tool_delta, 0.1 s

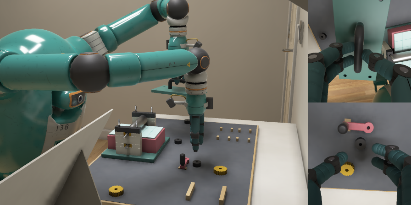R 111 399 992, 1 100 0, 16 -1 99, 36, tips 0 -27 145, 12 26 147, -12 26 147. L 77 268 1241, 1 100 0, -54 0 -84, 6, tips 0 10 144, 12 -13 146, -12 -13 146. Base. Camera 1285, -1 27 96, 100 2 0

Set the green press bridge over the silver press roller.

R500500499500500500501t500500500i500499500m500500500 L496521495500499519494t500469480i500526487m500526487 B500500500
